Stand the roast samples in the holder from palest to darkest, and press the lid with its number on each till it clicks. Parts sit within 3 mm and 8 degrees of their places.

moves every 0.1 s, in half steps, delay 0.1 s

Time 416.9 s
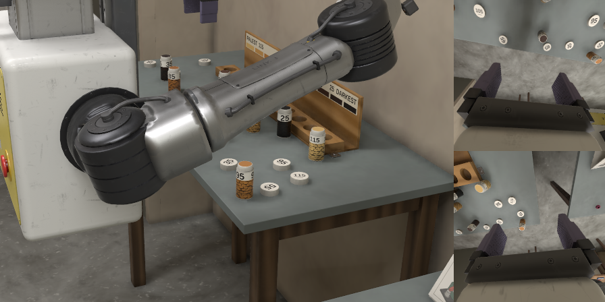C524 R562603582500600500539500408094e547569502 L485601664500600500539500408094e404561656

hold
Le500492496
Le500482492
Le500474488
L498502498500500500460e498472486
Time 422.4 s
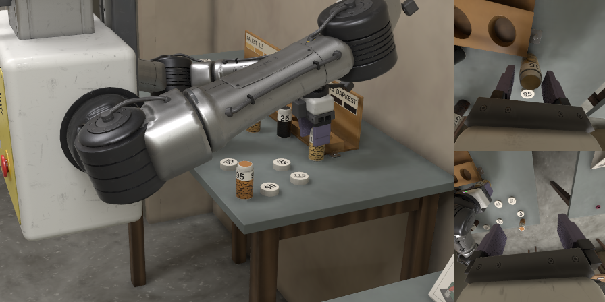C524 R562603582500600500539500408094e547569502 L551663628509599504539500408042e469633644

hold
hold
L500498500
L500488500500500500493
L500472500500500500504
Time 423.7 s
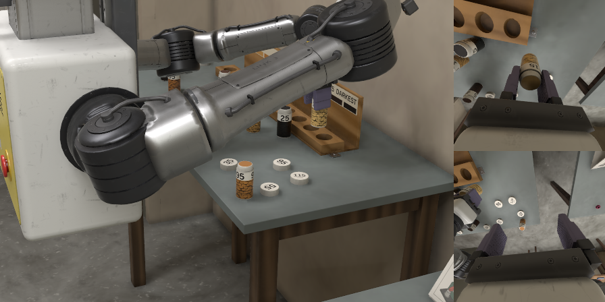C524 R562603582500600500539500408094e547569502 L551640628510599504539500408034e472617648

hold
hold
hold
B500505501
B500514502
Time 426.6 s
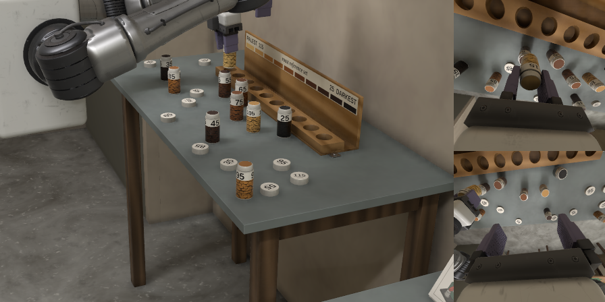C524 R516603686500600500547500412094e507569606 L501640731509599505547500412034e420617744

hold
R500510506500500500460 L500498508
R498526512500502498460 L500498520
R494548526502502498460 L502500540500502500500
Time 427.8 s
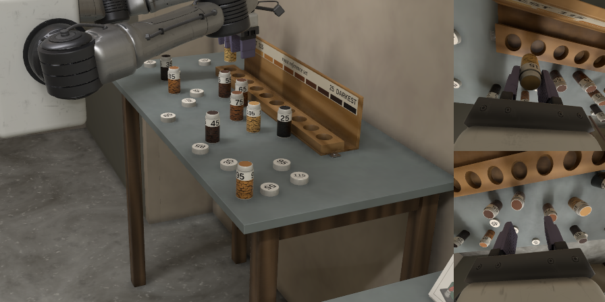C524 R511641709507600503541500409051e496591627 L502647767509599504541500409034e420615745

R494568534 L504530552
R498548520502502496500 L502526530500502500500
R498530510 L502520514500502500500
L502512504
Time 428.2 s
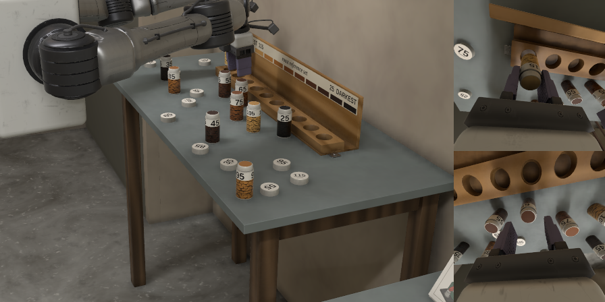C524 R510651714510599504539500408051e491597632 L502652774510599504539500408034e422615743

R500504500
hold
L500498500
hold
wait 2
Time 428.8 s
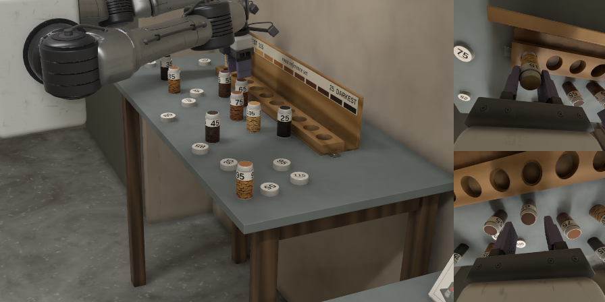C524 R510652714510599504539500408051e491598632 L502653774510599504539500408034e422615743

R500516502 L500510500
R502534502 L498524502
R500546502 L498534502
R498544500 L498534500
R498532500 L502526500
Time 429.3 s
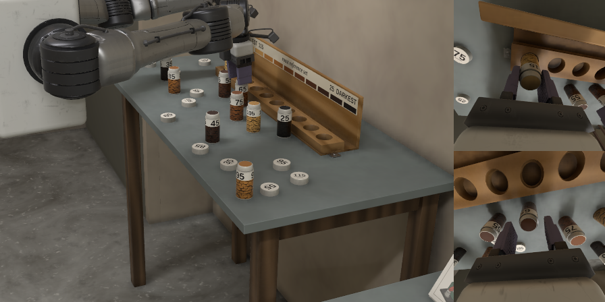C524 R510659714510599504539500408051e490602633 L502658775510599504539500408034e422618743

R500520500500500500479 L502518500500500500517
R502510502
L500504500
hold
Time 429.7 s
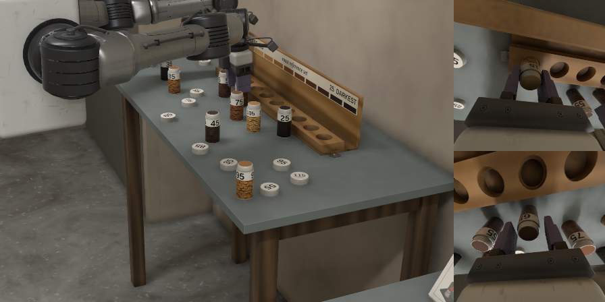C524 R510663715510599504539500408051e489604634 L502661775510599504539500408036e422619742

hold
hold
R500498500 L500498500
R500488500500500500493 L500488500
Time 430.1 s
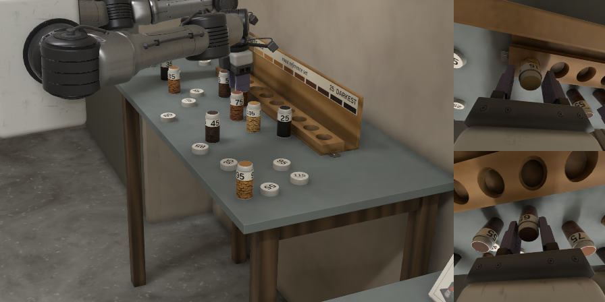C524 R510663715510599504539500408034e489604633 L502661775510599504539500408051e422619742

R502474498 L498474498
R510460496 L492460494e490480514
R520456490 L484452486500500502500
R536460480 L466456472
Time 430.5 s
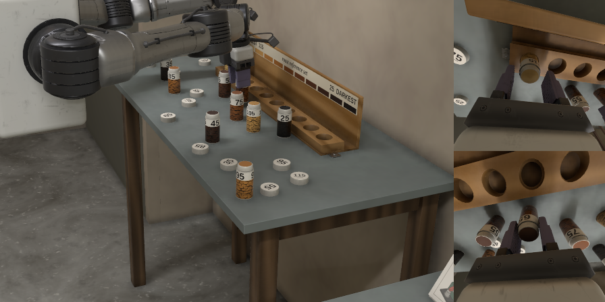C524 R511657714510599504539500408034e491600632 L501655774510599504539500408051e420616744

R556468470 L448466456498500504500
R572480461 L431480439496500506500
R578492459 L421488429496500506500
R568502463 L413498425496500506500e416510527
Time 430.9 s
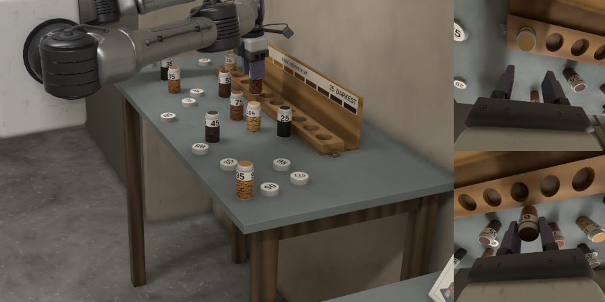C524 R523651708510599504539500408034e497598627 L490649764507600503539500408051e405618750

R550508472 L411504425496500508500
R530510484 L413508427496500508500
R516508492 L421510431496500506500
R506506498 L436510443496500506500
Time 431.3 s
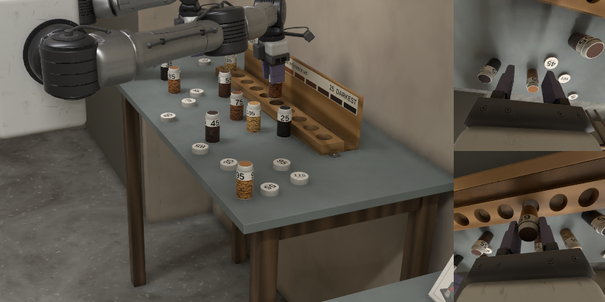C524 R533652703510599504539500408034e499599625 L473649748503600502539500408051e390619754

L452510458
L474510476
L486510488
hold
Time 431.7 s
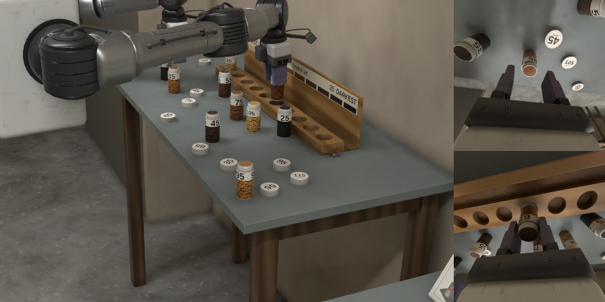C524 R533653702510599504539500408034e498600625 L464651741501600500539500408051e384620754

hold
hold
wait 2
R500512500 L500516500
R500524500 L500534500
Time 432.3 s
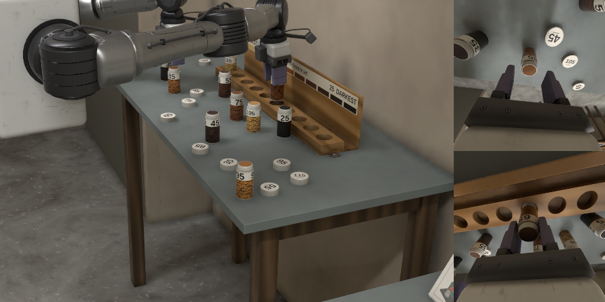C524 R533653703510599504539500408034e498600625 L464652741501600500539500408051e384621754

R498534500 L500546500500500502500
R500532500 L500544500
R500526500 L500532500
R500518500500500500517 L500520500500500500479
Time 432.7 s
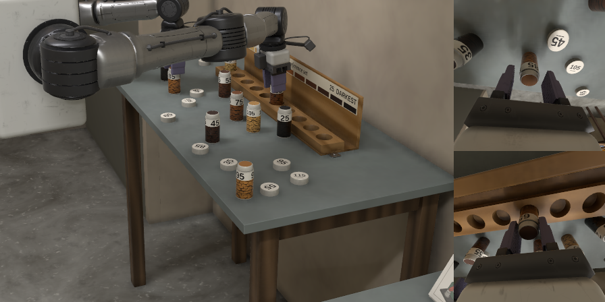C524 R533660703510599504539500408034e498604626 L464661741500600500539500408051e384624753

R500512500 L500510500
hold
L498502500
hold
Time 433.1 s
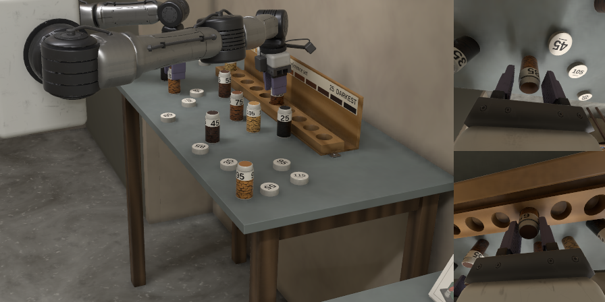C524 R533660703510599504539500408036e497604626 L464663741500600500539500408050e384624753

R498504500
R500496502 L502496500
R502486500 L504488500500500500493
R500474498 L508474498
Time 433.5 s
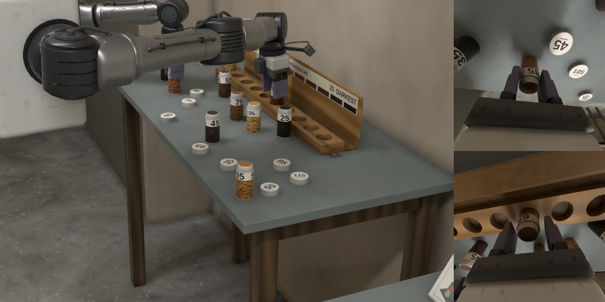C524 R533661703510599504539500408051e497604626 L464662741500600500539500408034e384624753

R500456492 L522454496
R498444480 L542436494
R496448460 L566428491e572476493
R495462440 L584430487e590462489
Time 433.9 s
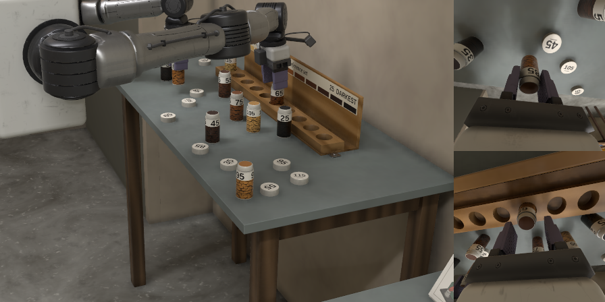C524 R533652700510599504539500408051e504597619 L470652740500600500539500408034e393621753

R491474420 L598438483e600452483
R489482406 L604450483e600444477
R487488402e549468396 L608466483e600456465
R489492410 L608484483e596472457
